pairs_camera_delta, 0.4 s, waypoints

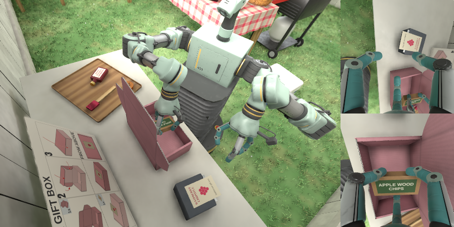R -26 55 721, -15 78 61, -99 -9 -12, 62, tips 0 -36 146, 29 13 145, -43 23 147. L 205 128 625, -29 83 48, -28 41 -87, 76, tips 0 46 146, 40 -23 146, -40 -23 146. Base. Camera 1534, 10 -58 -81

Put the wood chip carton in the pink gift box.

R: position x=+11 y=+17 z=-8 rotation rx=+0.7 ry=-1.5 rz=-2.3 grip=-15 thumb thumb_x=+0 thumb_y=+9 thumb_z=-2 index index_x=-14 index_y=+0 index_z=-4 middle middle_x=+25 middle_y=-17 middle_z=-7 | L: position x=+0 y=-1 z=+0 rotation rx=-0.1 ry=+0.1 rz=+0.0 grip=+1 thumb thumb_x=+0 thumb_y=+0 thumb_z=+0 index index_x=+1 index_y=+0 index_z=+0 middle middle_x=+0 middle_y=+0 middle_z=+0 | base forward=+0 left=+0 turn_left=+0.0
